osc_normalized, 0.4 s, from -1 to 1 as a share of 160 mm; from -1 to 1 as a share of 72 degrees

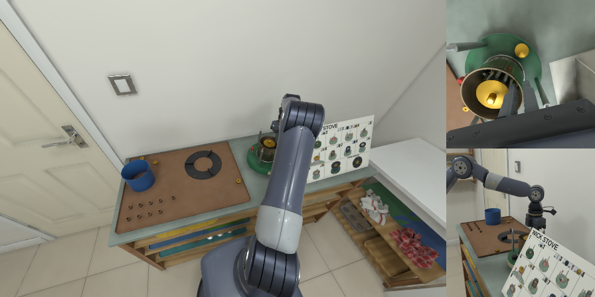R 560 -336 160, -2 1 -100, -1 -100 -1, 13. Base. Head -16 45. Camera 20 130 747, 68 -19 -71, -27 -96 0

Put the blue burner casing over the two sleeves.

[-0.001, 0.000, 0.165, 0.000, 0.000, 0.000, 0.77, 0.000, 0.000, 0.000, 0.000, 0.000]
